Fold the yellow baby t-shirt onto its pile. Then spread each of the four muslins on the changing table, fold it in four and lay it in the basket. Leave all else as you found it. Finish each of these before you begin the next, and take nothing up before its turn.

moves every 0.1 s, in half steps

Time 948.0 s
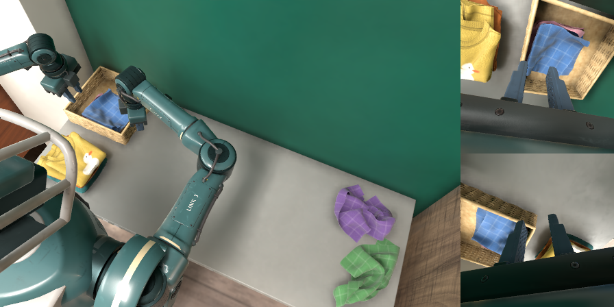C561 R448742409493599509523510403032e506695353 L396740430506599508537490592027e325695394

R556492468499468492500 L508484488501500497500
R558494467497468493500 L508484488501500497500
R558496467497468493500 L508486488500498496500
R558496467498468494500 L506488489
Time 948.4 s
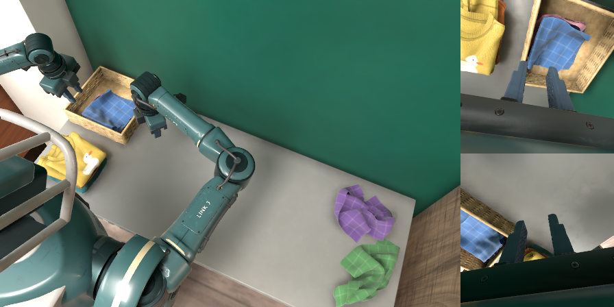C561 R461740402497600506547507412032e516693347 L397736428509599509536488593027e325694394

R558496469498468494503 L506490489501500497503
R558494469498468494500 L506490489501498497500
R560496468498468494500 L507492491
R563496469498468494500 L506492493499500498500
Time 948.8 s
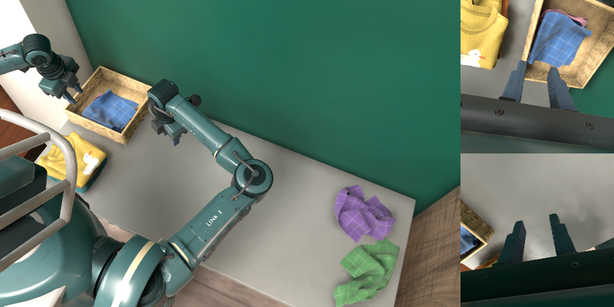C561 R474740395499600505567504426035e526693339 L399734426510599510534487593030e325693394

R565498470498468496500 L506494493501500497500
R564498471497468497500 L504494494
R564500471497468497500 L502496495
R568500471498468496500
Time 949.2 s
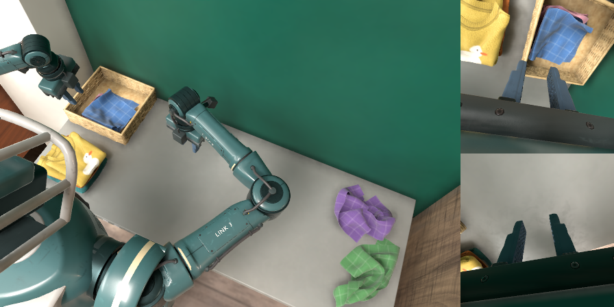C561 R488739389501600503583501445035e534693329 L400733424511599511534486593030e325693394

R568500471499468498503 L502500499
R568500471497468499500
R572502470497470499500
R572504470497470499500 L500500500
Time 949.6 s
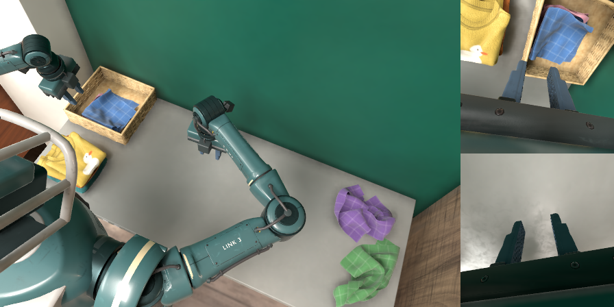C561 R503739382501600503594500466038e541693317 L400733424511599510534486593030e325693394

R574504471498468501500
R576506470498468501500
R576508470499470498500e519494446
R578508469499470498500
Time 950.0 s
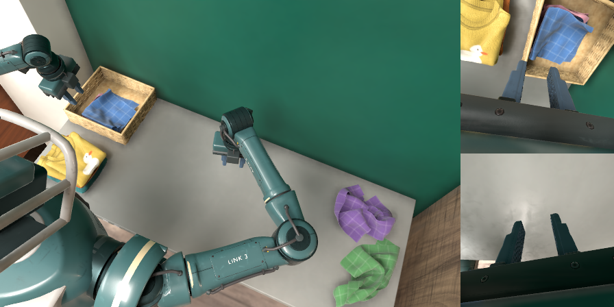C561 R519741376501600502599499489038e546693305 L400733424511599510534486593030e325693394

R578508469498470501500
R580510468498468501500
R580512468499468498500
R582512467499470498500
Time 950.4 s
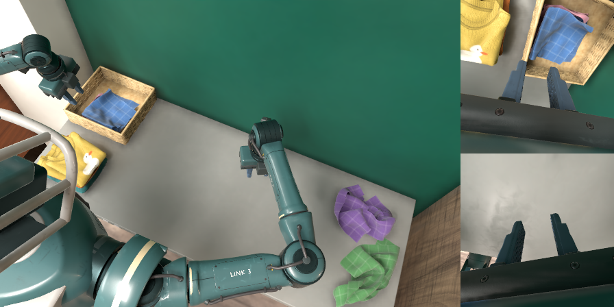C561 R537743369500600502599499512038e548694294 L400733424511599510534486593030e325693394

R584512467497470499500
R584514467498470501500
R584514467498470501500
R586514468498470501500
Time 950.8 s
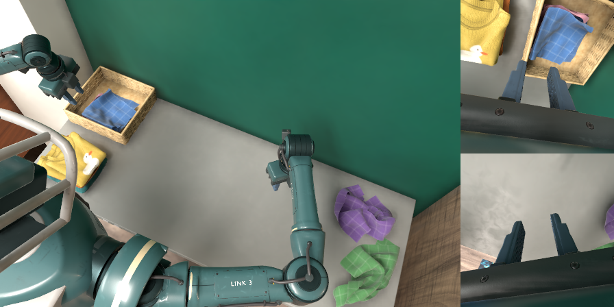C561 R555746361500600501594500534038e549694286 L400733424511599510534486593030e325693394

R587516470500470500500
R588518467499470498500
R569514473497476499500
R534506488
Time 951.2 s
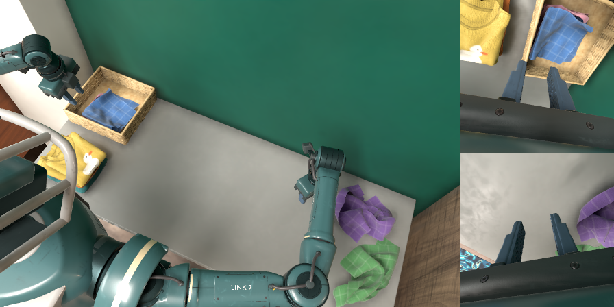C561 R573749355500600500585500553038e549695284 L400733424511599510534486593030e325693394

R508500499500496500500
hold
hold
B500498500
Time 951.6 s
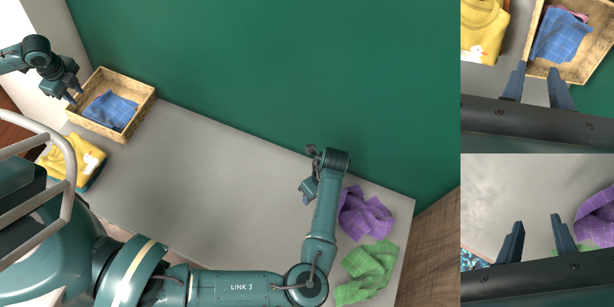C561 R574749355500600500584501554038e549695284 L400733424511599510534486593030e325693394

B500493500
B500485500
B500478500
B500473500
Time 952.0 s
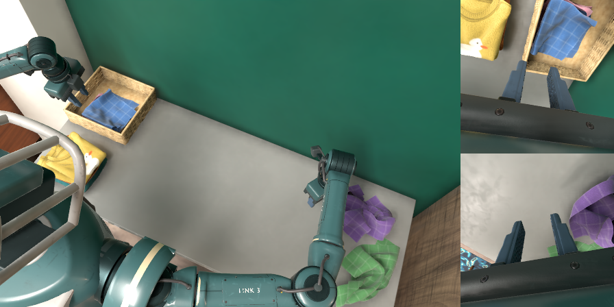C561 R579749352500600500584500554038e554695282 L405733422511599510534486593030e330693392

B501470500
B501468500
B500468500
B500471500
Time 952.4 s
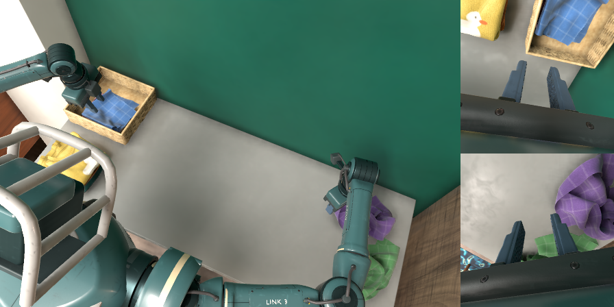C561 R592749347500600500584500554038e567695277 L418733417511599510534486593030e343693386

B500476500
B500482500
B500489500
hold
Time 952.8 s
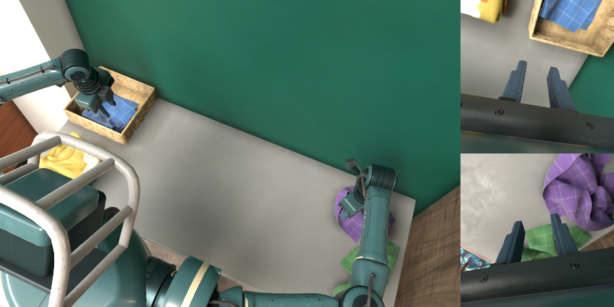C561 R600749344499600500584501554038e575695273 L426733413511599511534486593030e350693383

hold
R516520496 B500500500
R535544491
R545556488
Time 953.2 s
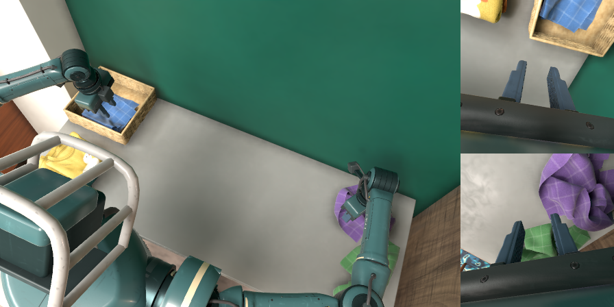C561 R603754343500600500584501554038e575696274 L425733413511599510534486593030e350693383

R542554491
R539550490
R539548490
R525530494
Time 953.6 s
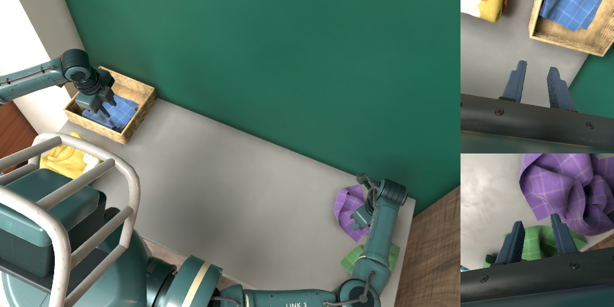C561 R612765341499600500584501554038e574700277 L426733413511599510534486593030e351693383

R507510497
hold
hold
R504516498499492498500
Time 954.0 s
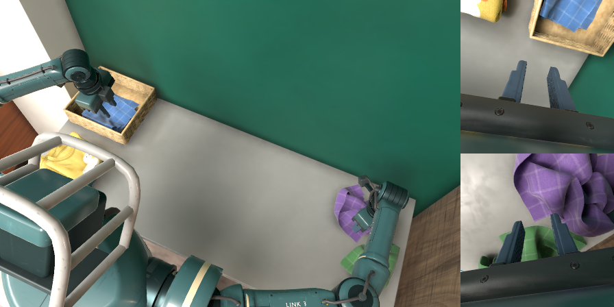C561 R613766341500600500584500554038e574700277 L426733413511599510534486593030e351693383

R506532498500486500497
R506540498500484500500
R506538498502484499500
R506538498500484500500
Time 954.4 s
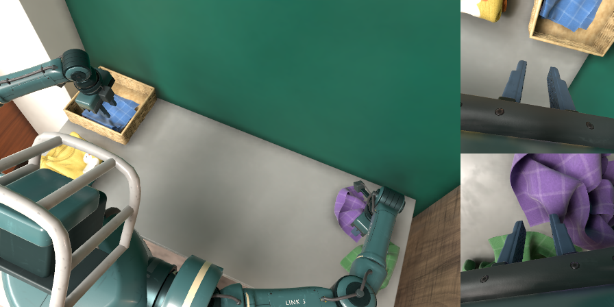C561 R614774340500600500577500563035e574703279 L426733413511599510534486593030e351693383

R506538498500484500500
R506540498500484500500
R507536497500486500500
R504522498500490500497
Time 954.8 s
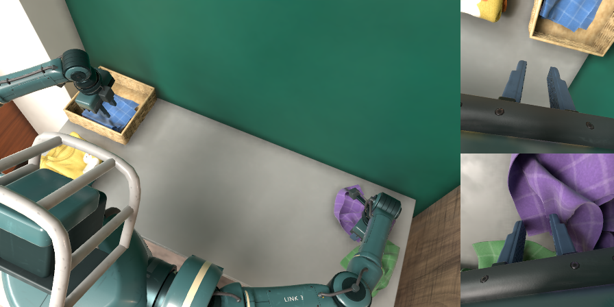C561 R616782340500600500570500572034e573706281 L426733413511599510534486593030e351693383

hold
hold
hold
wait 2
R499506498498500501490
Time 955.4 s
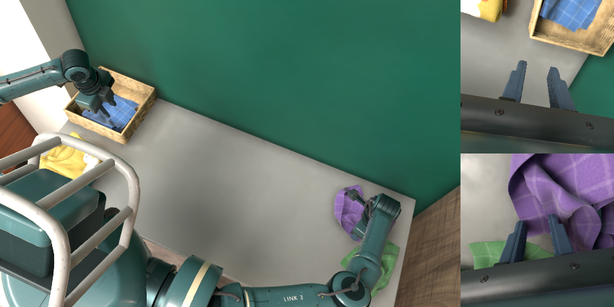C561 R616782340501600501568499573032e573706281 L425733413511599510534486593030e351693383

R499506498498500501490
R497506497
hold
hold
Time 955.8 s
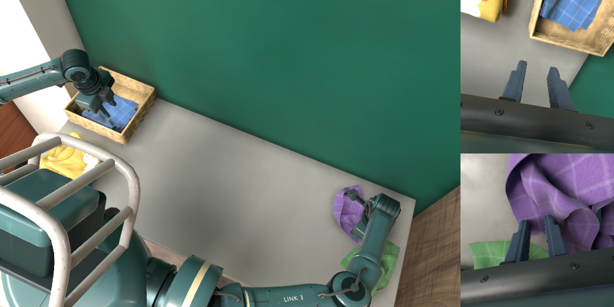C561 R616782340501600500568499573022e573706281 L425733413511599510534486593030e351693383

R499506498499502503495
hold
R497506497498500501500
R497506497498500501494
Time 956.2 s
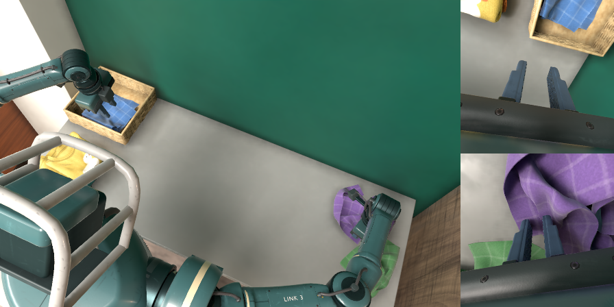C561 R616782340501600501568499573013e573706281 L426733413511599510534486593030e351693383

hold
R498506496
R498506496498500501497
R497506497
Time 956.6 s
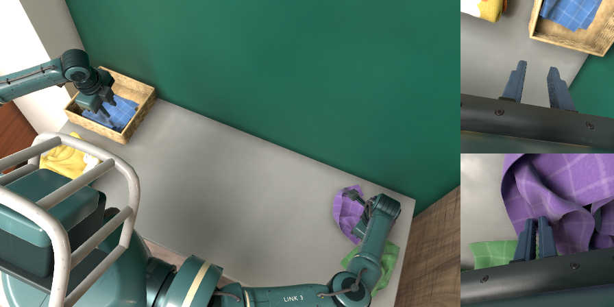C561 R616782340501600500568499573006e573706281 L426733413511599510534486593030e351693383

R497506497
hold
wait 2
R497506497498500501494
hold
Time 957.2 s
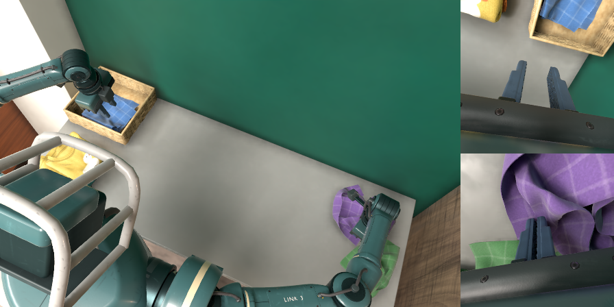C561 R616782340501600500568499573000e573706281 L426733413511599510534486593030e351693383

R498506496
hold
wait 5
R497496497
R497488497501500502510
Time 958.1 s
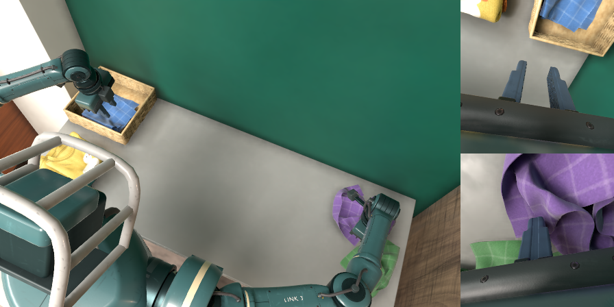C561 R615782339501600500568500573000e573706280 L426733413511599510534486593030e351693383

R497488497500500500508
R494492496502500499519
R494498496
R493500494502500499520
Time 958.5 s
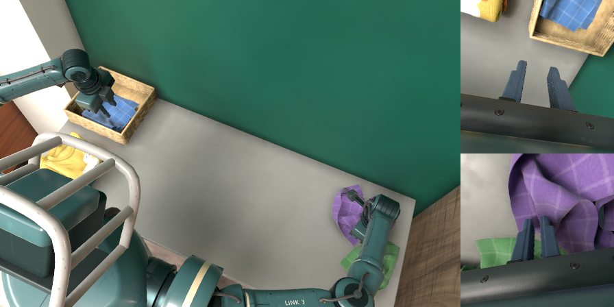C561 R614780338501600501568499573015e574705278 L426733413511599510534486593030e351693383

R493500494501500497500
R496500495501502497500
R497504499
R499508498
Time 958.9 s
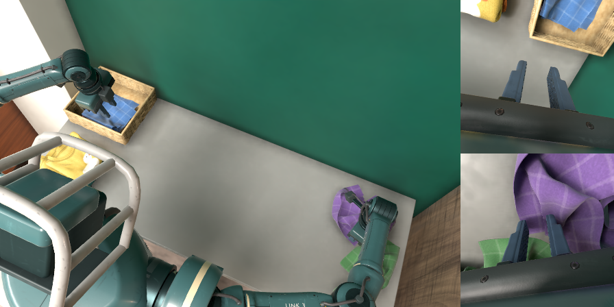C561 R613781338502600502569497573026e574705275 L426733413511599510534486593030e351693383

R499512498
R500514500
R498510501
hold
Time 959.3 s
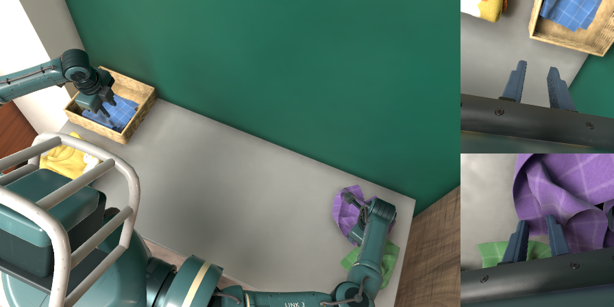C561 R613782337502600502569497573026e574705276 L425733413511599510534486593030e351693383

R500506500
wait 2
R500506500500498500500
R500506500502498499497
R498506501502500499500
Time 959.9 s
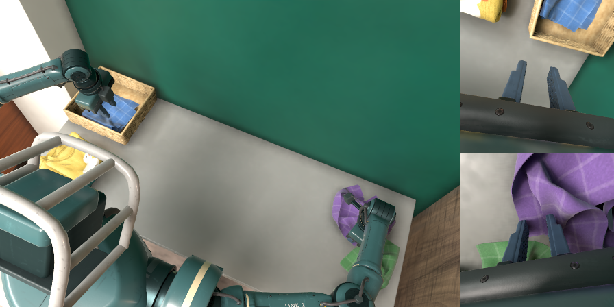C561 R613782338503600503568496573024e574705275 L425733413511599510534486593030e351693383

hold
hold
R500506500500500500496
hold
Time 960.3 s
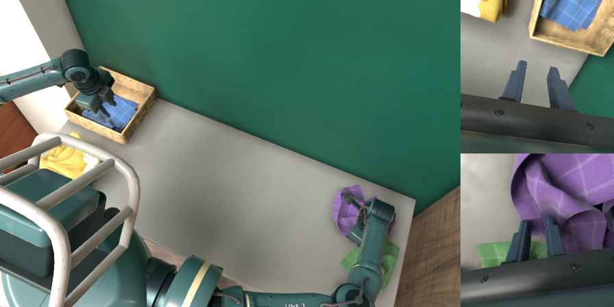C561 R613782338504600503568495573020e574705275 L425733413511599510534486593030e351693383

hold
R500506500500500500492
hold
hold
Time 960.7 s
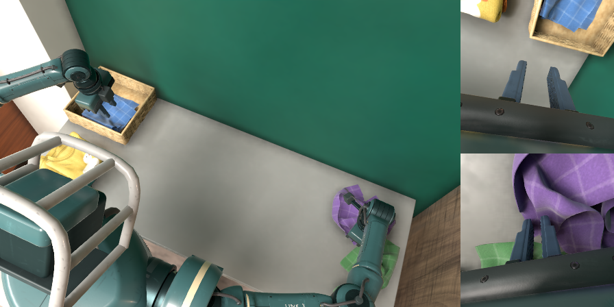C561 R613782338504600504568495573012e574705275 L425733413511599510534486593030e351693383

R500506500
R500506500499500503496
hold
R500506500
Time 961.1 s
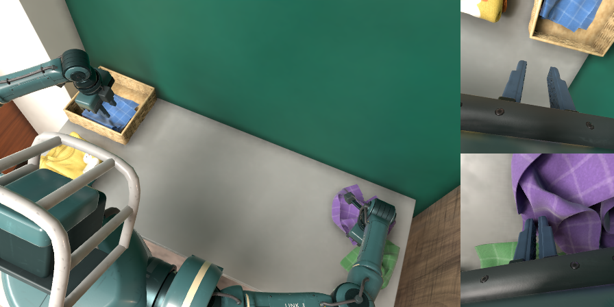C561 R614782338503600504569495573006e574705275 L426733413511599510534486593030e351693383

hold
hold
R499506498500500500495
hold
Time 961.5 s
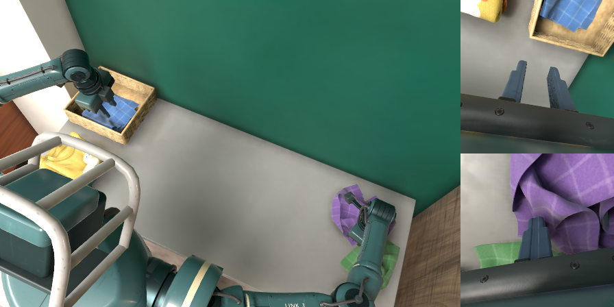C561 R614782338503600504569495573000e574705275 L426733413511599510534486593030e351693383

R499506498
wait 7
R500490500494498502510
R500474500493500505514
R501466502495500504500
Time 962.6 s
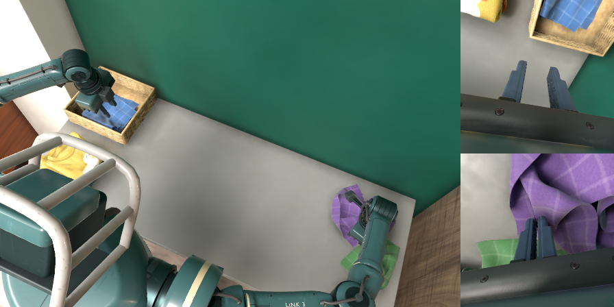C561 R614780338502600501568498573010e574705276 L426733413511599510534486593030e351693383

R501470502497500503514
R503476507
R504480509498500501511
R506482515
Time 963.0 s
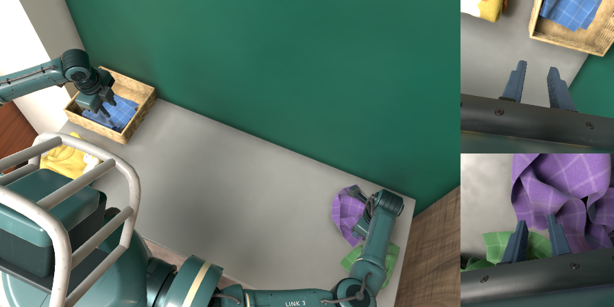C561 R614774339500600500568500573032e574703278 L426733413511599510534486593030e351693383

R508484518500500500514
R512488523
R512492523
R507496517
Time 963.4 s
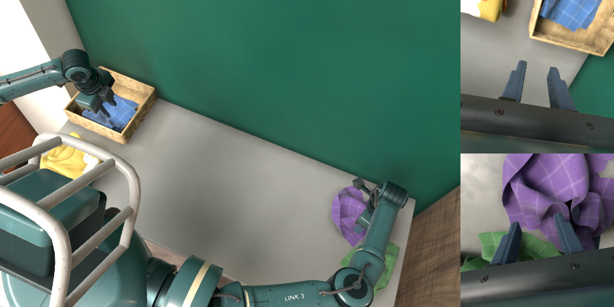C561 R616771344500600500568500573046e573703284 L426733413511599510534486593030e351693383

hold
hold
hold
hold
R496518506500490500500
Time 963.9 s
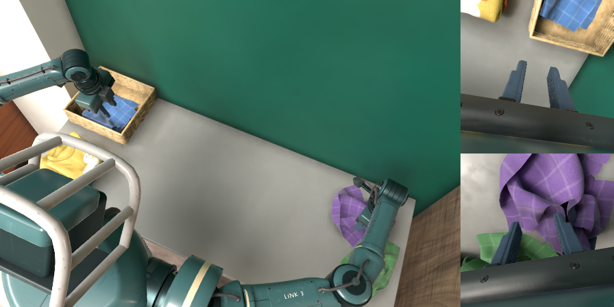C561 R617771345500600500568500573046e573703285 L426733413511599510534486593030e351693383

R492536512500482500497
R490542513500478500500
R491536510500480500500
R492528508500486500500
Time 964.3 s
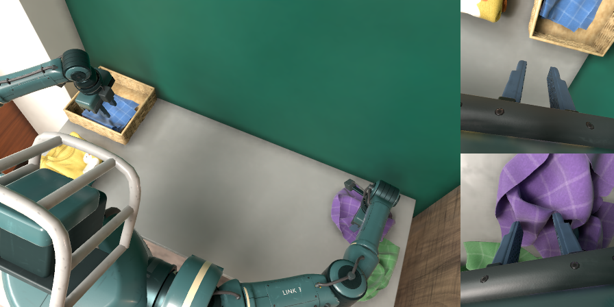C561 R615779347500600500557500582043e572707288 L426733413511599510534486593030e351693383

R494518507500490500497
hold
hold
R500500500500500500497
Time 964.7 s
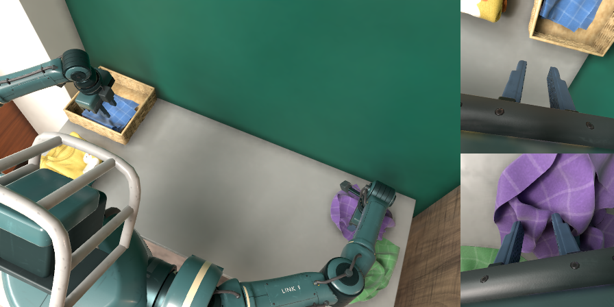C561 R614782348500600500553500585040e572708289 L426733413511599510534486593030e351693383

hold
R500502500500500500495
hold
hold
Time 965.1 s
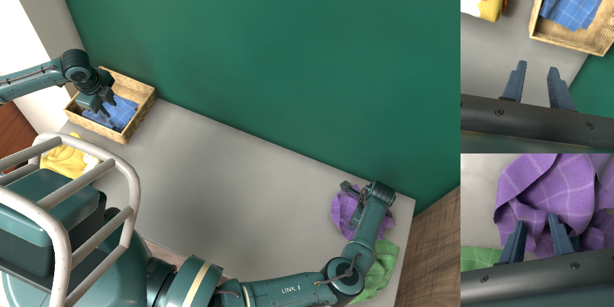C561 R614782348500600500553500585032e572708289 L426733413511599510534486593030e351693383

hold
R500500500500500500493
hold
hold
hold
